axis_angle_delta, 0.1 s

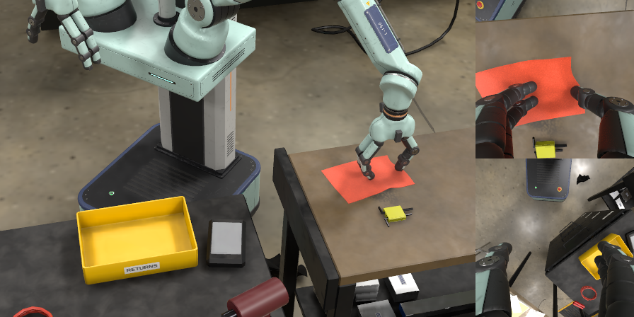R 522 101 352, 0 0 -100, 0 100 0, 152, tips 0 -92 177, 15 90 178, -15 90 178. L 136 810 21, 0 0 -100, -71 71 0, 60, tips 0 40 175, 15 -42 177, -15 -43 177. Camera 1650 1278 1405, -64 -39 -66, -53 85 1

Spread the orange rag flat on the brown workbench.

right position: 0.0 0.0 0.0
left position: 0.1 -0.1 -0.4; rotation: -0.91 0.41 0.08 0.1; gripper: 5.5; thumb: 0.0 -0.7 0.0; index: 0.0 0.5 0.1; middle: 0.0 0.5 0.1
